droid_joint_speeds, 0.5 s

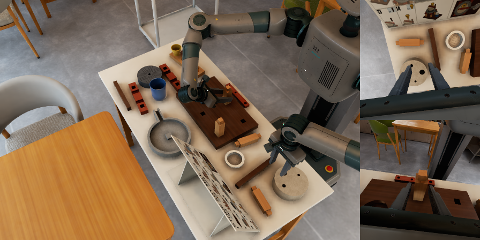R joints 89 38 -110 91 -47 105 53, 429 -239 83, -83 1 -55, 2 100 -1, 50. L joints 111 45 -105 118 -78 83 -111, 528 219 176, 0 0 -100, -1 -100 0, 50. Torso joints 608. Base. Camera 1102 530 1258, -28 -52 -81, -86 51 -4

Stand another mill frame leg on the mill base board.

[0.16, -0.11, -0.07, -0.25, 0.12, 0.14, -0.12, 0.61, 0.00, 0.00, 0.00, 0.00, 0.00, 0.00, 0.00, 0.61, 0.001, 0.000, 0.000, 0.000]
